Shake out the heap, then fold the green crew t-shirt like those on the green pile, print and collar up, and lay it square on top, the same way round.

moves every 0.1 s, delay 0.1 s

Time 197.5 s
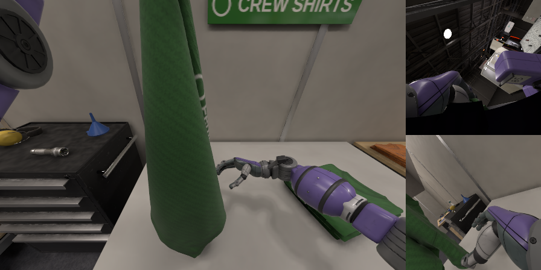C532 R520602334417526451450499586070t515504625i521589626m504589626r487589621e597577269 L486451305578561485454571554000t513458624i523451625m507447627r487453621e441499290 E500532

hold
hold
hold
hold
hold
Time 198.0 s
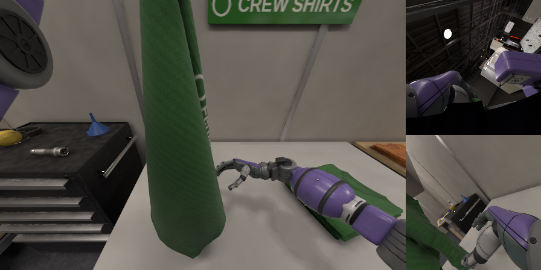C532 R520602334416526451450500586070t515504625i521589626m504589626r487589621e597577269 L486451305578561485454571554000t513458624i523451625m507447627r487453621e441499290 E500532

hold
R496502495500502500500
R493505490500505500500
R489508485500507500500
R486509483500508500500
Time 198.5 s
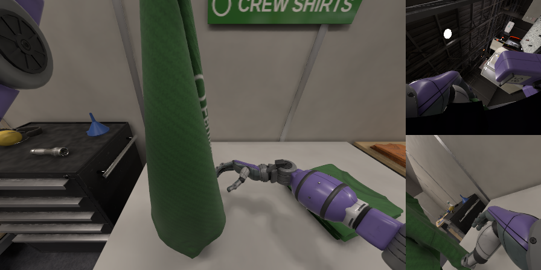C532 R518604331414526455454500589070t515504625i521589626m504589626r487589621e600579264 L486451305578561485455571554000t513458624i523451625m507447627r487453621e441499290 E500532

R483509482500509500500
R482508483500509500500
R482507486500507500500
R480508487500506500500
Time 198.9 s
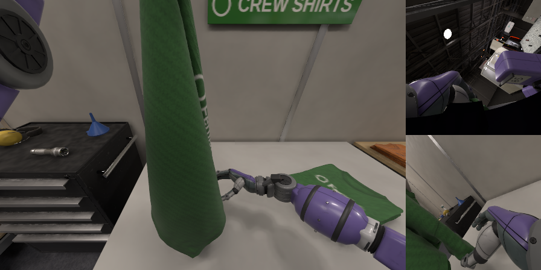C532 R510607325409526466465500594070t515504625i521589626m504589626r487589621e602581257 L486451305578561485455571554000t513458624i523451625m507447627r487453621e441499290 E500532

R479508489
R478507491
R477506493
R477506493
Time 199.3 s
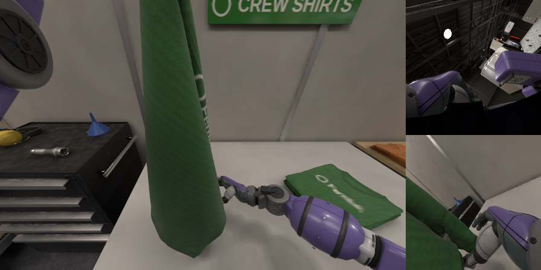C532 R502610321408526470469500595070t515504625i521589626m504589626r487589621e601584257 L486451305578561485454571554000t513458624i523451625m507447627r487453621e441499290 E500532

R481504495
R487503497
R493502499
hold
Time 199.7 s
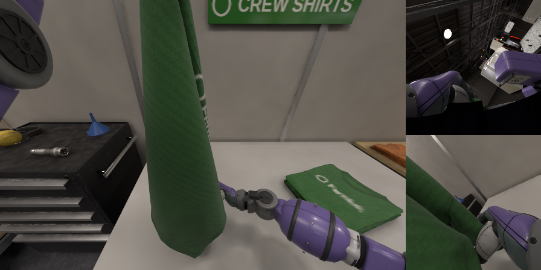C532 R494612319408526470469499595070t515504625i521589626m504589626r487589621e597586259 L486451305578561485454571554000t513458624i523451625m507447627r487453621e441499290 E500532

hold
hold
Rt500503500i500496500m500495500r500495500
hold
Rt500503500i500496500m500495500r500495500
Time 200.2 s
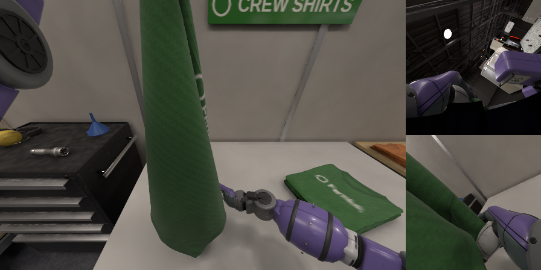C532 R494612319408526470469500595066t515505625i521587626m504587626r487587621e597586259 L486451305578561485454571554000t513458624i523451625m507447627r487453621e441499290 E500532

Rt500503500i500496500m500495500r500495500
Rt500503500i500496500m500495500r500495500
Rt500503500i500496500m500495500r500495500
Rt500503500i500495500m500495500r500495500
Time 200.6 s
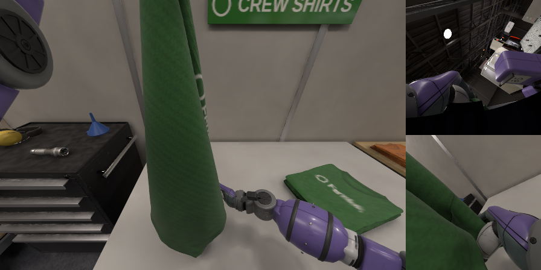C532 R494612319408526470469500595056t515509625i521582626m504580626r487580621e597586259 L486451305578561485454571554000t513458624i523451625m507447627r487453621e441499290 E500532

Rt500504500i500495500m500494500r500495500
Rt500504500i500495500m500494500r500495500
Rt500504500i500494500m500494500r500495500
Rt500505500i500494500m500494500r500495500
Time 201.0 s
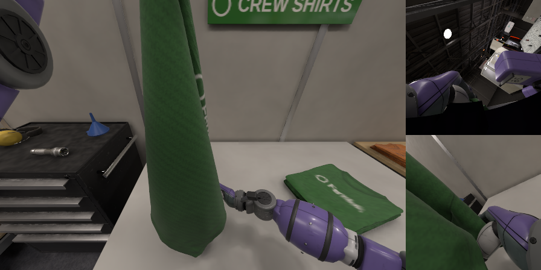C532 R494612319408526470469500595046t515513625i521576626m504573626r487574621e597586259 L486451305578561485454571554000t513458624i523451625m507447627r487453621e441499290 E500532

Rt500505500i500494500m500494500r500495500
Rt500505500i500494500m500494500r500495500
Rt500505500i500494500m500494500r500495500
Rt500506500i500494500m500494500r500495500
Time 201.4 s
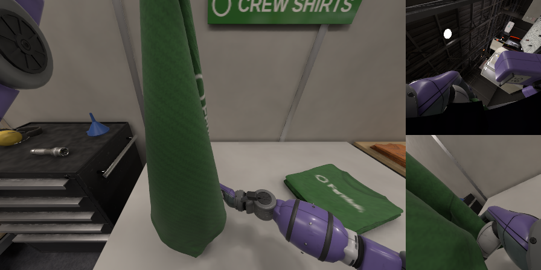C532 R494612319408526470469500595031t515520625i521567626m504565626r487567621e597586259 L486451305578561485454571554000t513458624i523451625m507447627r487453621e441499290 E500532

Rt500506500i500494500m500494500r500495500
Rt500506500i500494500m500494500r500495500
Rt500506500i500494500m500494500r500495500
Rt500506500i500493500m500494500r500495500
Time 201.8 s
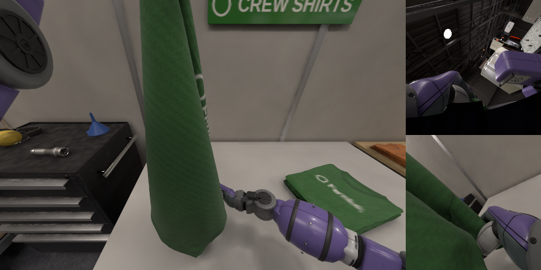C532 R494612319408526470469500595016t515527625i521560626m504557626r487561622e597586259 L486451305578561485454571554000t513458624i523451625m507447627r487453621e441499290 E500532

Rt500506499i500493499m500494499r500495500
Rt500507499i500493499m500494499r500495500
Rt500506500i500494500m500494500r500495500
Ri500495500r500495500
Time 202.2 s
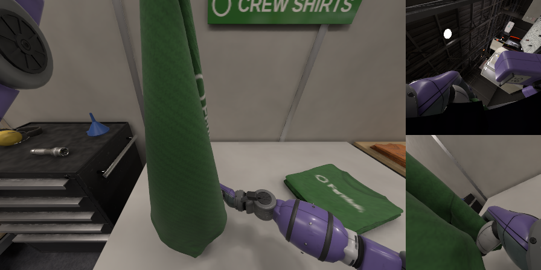C532 R494612319408526470469500595001t515535624i521551625m504550625r487554622e597586259 L486451305578561485454571554000t513458624i523451625m507447627r487453621e441499290 E500532

Rt500504500i500495499m500497500r500495500
Rt500506500r500495500
Rt500507500r500496500
hold
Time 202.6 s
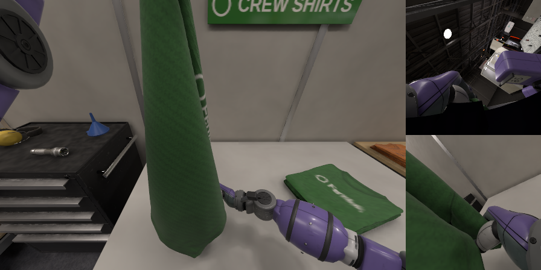C532 R494612319408526470469500595000t515536625i521550625m504547626r487549622e597586259 L486451305578561485454571554000t513458624i523451625m507447627r487453621e441499290 E500532

Rt502516495i499491497m500496498
Rt503528487i498483492m501492495
Rt505537481i497477489m501489494
hold
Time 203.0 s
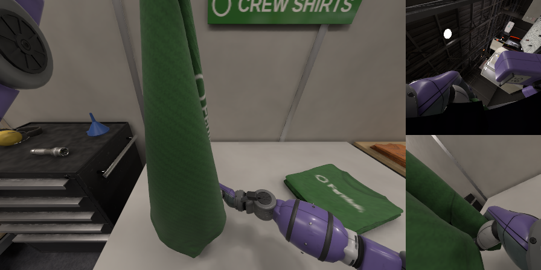C532 R494612319408526470469500595000t513541624i521550626m505544624r487547622e597586259 L486451305578561485454571554000t513458624i523451625m507447627r487453621e441499290 E500532

Rt506532483
hold
hold
hold
R500500500 L500500500
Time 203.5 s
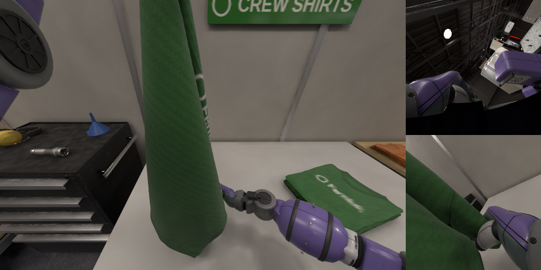C532 R494612319408526470469500595000t514543624i521549625m504544624r487547622e597586259 L486451305578561485454571554000t513458624i523451625m507447627r487453621e441499290 E500532

hold
hold
hold
hold
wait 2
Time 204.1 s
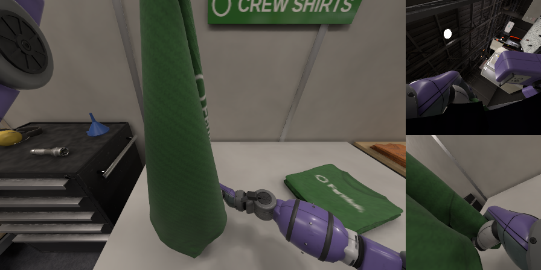C532 R494612319408526470469500595000t514543623i522549625m504544624r487547622e597586259 L486451305578561485454571554000t513458624i523451625m507447627r487453621e441499290 E500532

hold
hold
hold
hold
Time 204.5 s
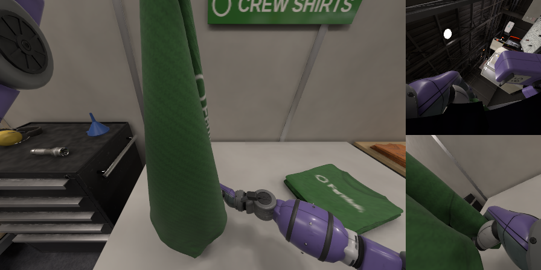C532 R494612319408526470469500595000t514544623i522550626m504544624r487547622e597586259 L486451305578561485454571554000t513458624i523451625m507447627r487453621e441499290 E500532

hold
hold
hold
Rt505528485
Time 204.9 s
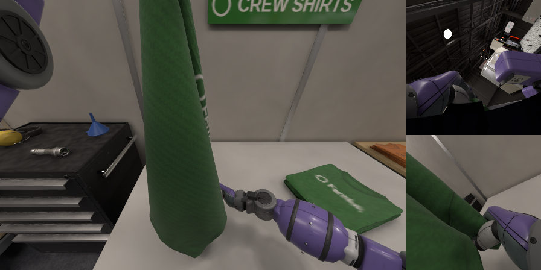C532 R494612319408526470469500595000t514545623i522551626m504543624r487547622e597586259 L486451305578561485454571554000t513458624i523451625m507447627r487453621e441499290 E500532

hold
hold
hold
hold
hold
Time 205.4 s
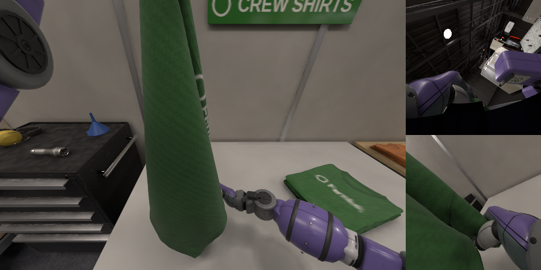C532 R494612319408526470469500595000t514545623i522551626m504543624r487547622e597586259 L486451305578561485454571554000t513458624i523451625m507447627r487453621e441499290 E500532

hold
hold
hold
hold
hold
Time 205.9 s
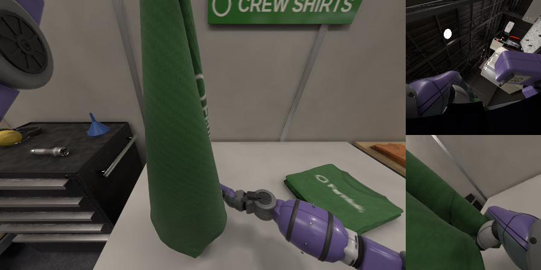C532 R494612319408526470469500595000t514546623i522551626m504543624r487547622e597586259 L486451305578561485454571554000t513458624i523451625m507447627r487453621e441499290 E500532

hold
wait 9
R509495505502501499500 L498500501500498500500e492502499
R520489511504502496500 L494502503500497500500e489502500
R530483516505503494500 L490503505499495501500e487503499
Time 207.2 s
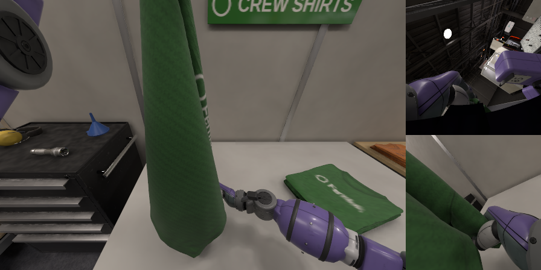C532 R497611320408528472470498595000t514546622i522551626m504543624r487547622e599584259 L486451305578561487453571553000t513458624i523451625m507447627r487453621e438500290 E500532

R536480519506504493500 L489504507499494501500e486506499
R540477521508505492500 L488504507499493501500
R539475520508505492500 L487504506499493501500
R538475518507504492500 L487505507498493501500
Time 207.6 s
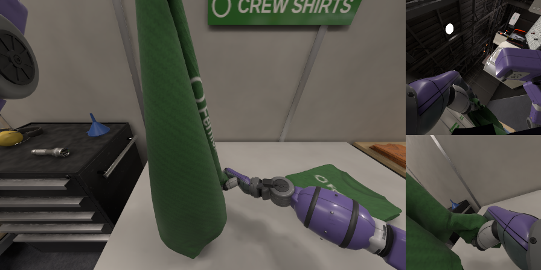C532 R510605328410538479475492596000t514546622i522551626m504543624r487547622e606576258 L482454308578562492449571549000t513458624i523451625m507447627r487453621e434502290 E500532

R536472516508504492500e519472496 L487503506499493501500
R535472514508504492500e518473494 L487503506499493501500
R534472511507504493500e516475491 L486504506499493501500
R534469508507504493500 L486503506500493501500
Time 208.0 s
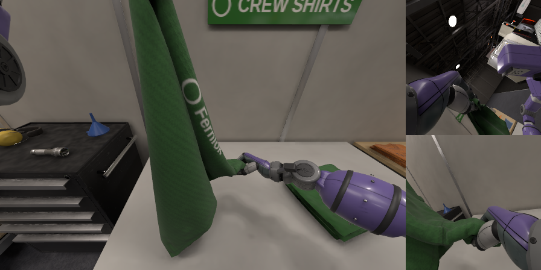C532 R528591336415552492480483597000t514546622i522551626m504543624r487547622e615561255 L475455311577563499442571540000t513457624i523451625m507447627r487453621e427504289 E500532

R533470504508504492500 L486504507499493501500
R534468502508504492500 L485504507499493500500
R534467501507504493500 L485505507499494500500
R535466500506504493500 L484505507499494501500
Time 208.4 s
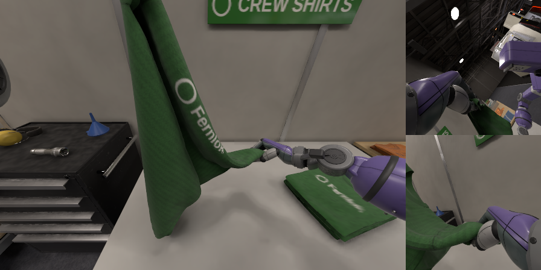C532 R543578338421562503484474595000t514546622i522551626m504543624r487547622e621551247 L469457315577564507438571533000t513457624i523451625m507447627r487453621e423506288 E500532

R536465500506504493500 L484505507499495501500
R538462500507504493500 L483504507499494500500
R536462500507504494500 L484505507499494500500
R534462500507504493500 L483505507499494501500
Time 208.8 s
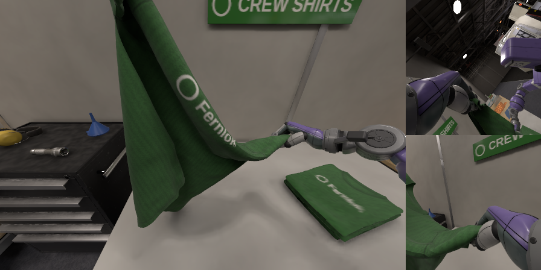C532 R558563338429568514487467593000t514546622i522551626m504543624r487547622e624543239 L462459318575565512435571527000t513457624i523451625m507447627r487453621e419507287 E500532

R533460500506504493500 L483505507499495501500
R530459500506504493500 L483505506499495501500
R527458499507504493500 L482505507499494500500
R523457499507504493500 L482505507499494500500
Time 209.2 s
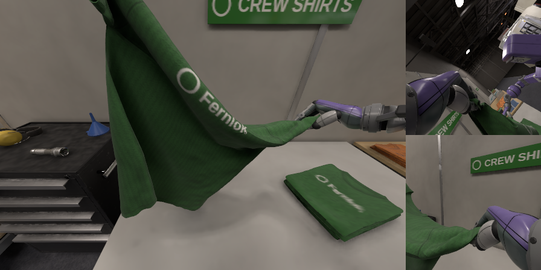C532 R571549338436573524488460591000t514546622i522551626m504543624r487547622e625539236 L456461321574566516433571521000t513457624i523451625m507447627r487453621e416507285 E500532

R518457499507504493500 L482504507499494501500
R511457500507503493500 L483504506499494501500
R506456500506504493500 L483504506499494500500
R501456499506504494500e498494512 L482505507499495500500
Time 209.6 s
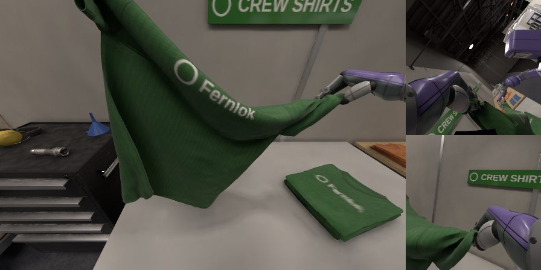C532 R579528339446576536489451587000t515546622i522551626m504543624r487547622e625537237 L447463324572566522431571513000t513457624i523451625m507447627r487453621e412508283 E500532

R499456498506503494500e497492514 L482504506498495500500
R499454497506503495500 L483504506498495501500
R499454496505503495500 L483504506499495501500
R499453495505503495500 L483503505499495500500
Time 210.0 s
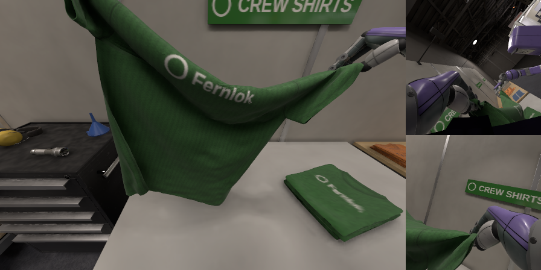C532 R580512338454577544489446583000t515546622i522551626m504543624r487547622e624534242 L441465327570567524430571507000t513457624i523451625m507447627r487453621e410507281 E500532

R498453495505503494500 L482504506499495500500
R497453494505503494500 L482504506499495500500
R497450494506503494500 L482504505498495500500
R498451494506504495500 L483504505498495501500
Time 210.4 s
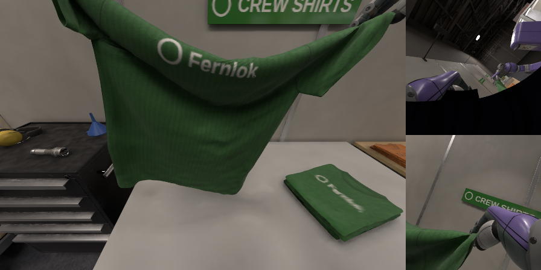C532 R579491336462577551487441580000t515546622i522551626m504543624r487547622e620529252 L433467329568567528430571501000t513457624i523451625m507447627r487453621e408505279 E500532

R497451493505504495500 L483503505499495501500
R497460494504503496500e487474511 L486502504499496500500
R498474496503501497500e492482505 L490502502499497500500
R500486498502501498500e496489501 L496501501
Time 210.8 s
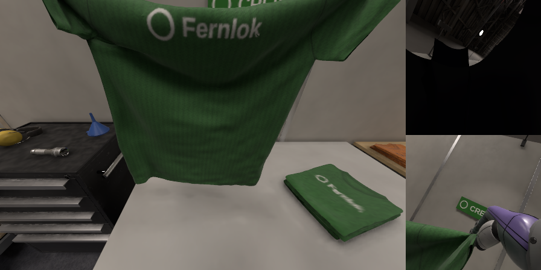C532 R578472334470576558487436576000t515546622i522551626m504543624r487547622e614518260 L426468332566568531430571495000t513457624i523451625m508447627r487453621e408502276 E500532

Re499497500
hold
hold
hold
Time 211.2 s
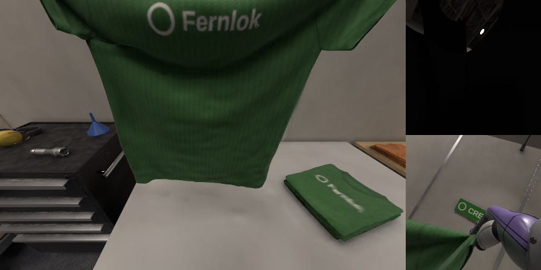C532 R578468334472575560487436575000t515546622i522551626m504543624r487547622e613515260 L425469332566568531430571494000t513457624i523451625m508447627r487453621e407501276 E500532

L499500500
hold
hold
hold
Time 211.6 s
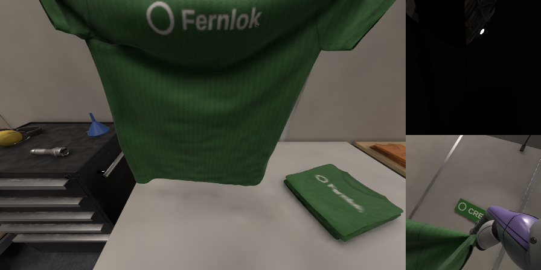C532 R578468334472575560487435575000t515546622i522551626m504543624r487547622e613515260 L425469332566568531430571494000t513457624i523451625m508447627r487453621e407501276 E500532

hold
hold
hold
hold
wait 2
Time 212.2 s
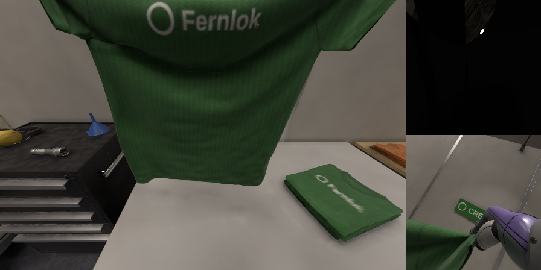C532 R578468334472575560487435575000t515546622i522551626m504543624r487547622e613515260 L425469332566568531429571494000t513457624i523451625m508447627r487453621e407501276 E500532

hold
hold
R500515500 L500515501
R500531500 L500531501e476553508
R500538500 L499538501
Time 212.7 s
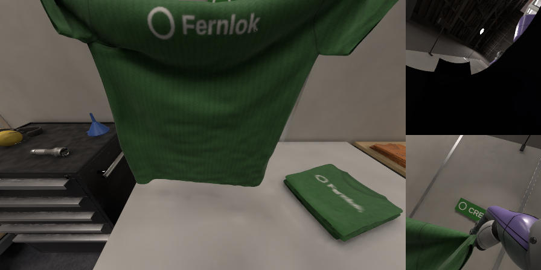C532 R578475334472575560487435575000t515546622i522551626m504543624r487547622e616520258 L425475332565569532429570493000t513457624i523451625m508447627r487453621e403512278 E500532

R499519498 L500519497
R500490496 L500490495
R501470494 L500470494
R501465494 L500466495
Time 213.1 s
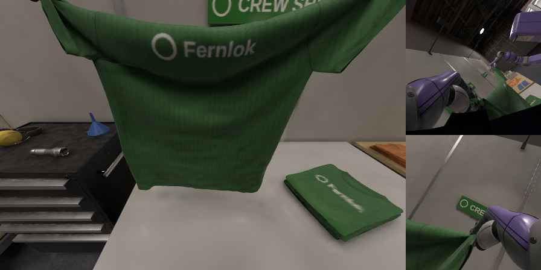C532 R578474332472575560487435575000t515546622i522551626m504543624r487547622e616520258 L425474331566568531430571494000t513457624i523451625m508447627r487453621e402512277 E500532

R500468496 L500468496
R499488498 L500487498
R500514501500500500500 L500513501
R500530504 L498531505
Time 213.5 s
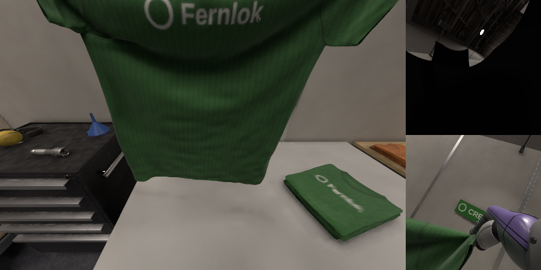C532 R578468331472575560487435575000t515546622i522551626m504543624r487547622e612515261 L425468330566569531429570494000t513457624i523451625m508447627r487453621e407501275 E500532

R500531505e514520484 L499532504e478544501
R500532503 L500532502e478538494
R501531501 L500532501e480533491
R500523501 L500524501e484522489
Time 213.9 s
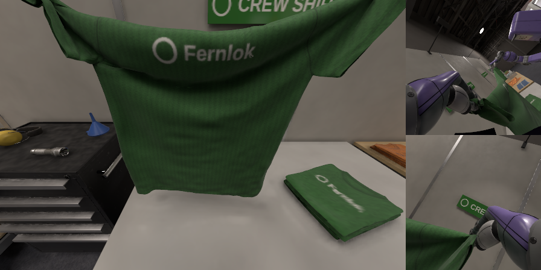C532 R578481333472575560486435575000t515546622i522551626m504543624r487547622e618523254 L425482331565569532429570494000t513457624i523451625m508447627r487453621e398519276 E500532

R500502501 L500503501e495500495
R500476498 L500476498e508477500
R500466496 L500466496e514466502
R500468496e486480517 L500468497
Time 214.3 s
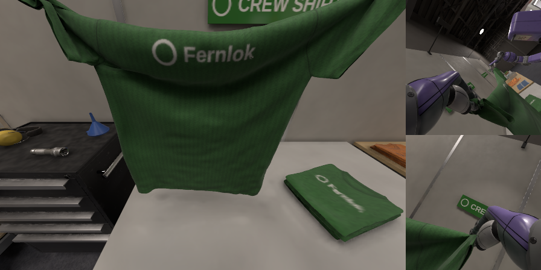C532 R578479333472575560486435575000t515546622i522551626m504543624r487547622e618524254 L425479331566568532430571494000t513457624i523451625m508447627r487453621e396519274 E500532

R500467496e485480517 L500468497
R500470498 L500470498
R500486498 L500486497
R501514501 L500514500
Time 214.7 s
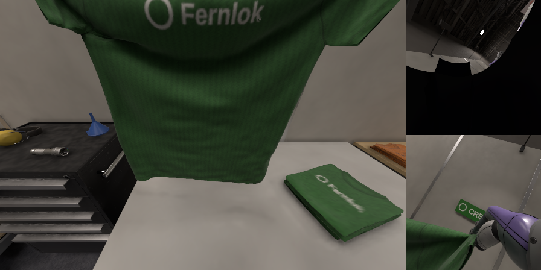C532 R578466331472575559486436575000t515546622i522551626m504543624r487547622e613515260 L425466330566568531430571494000t513457624i523451625m508447627r487453621e406500274 E500532

R500530504 L498531505
R499532504 L499532505e478542499
R500532503 L500533503e478537494
R501530502e511517483 L501532501e480530490
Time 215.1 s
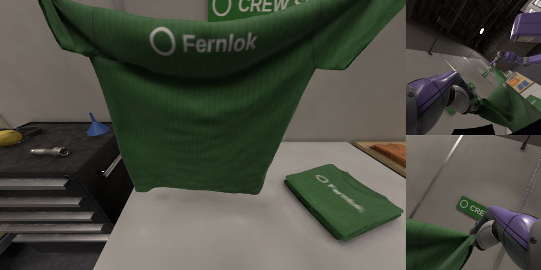C532 R578479332472575560486435575000t515546622i522551626m504543624r487547622e618523255 L425479331565569532429570494000t513457624i523451625m508447627r487453621e396516273 E500532

R501521502 L500522502
R500483501 L499484501
R500461502 L499461503
R500460500 L501460500
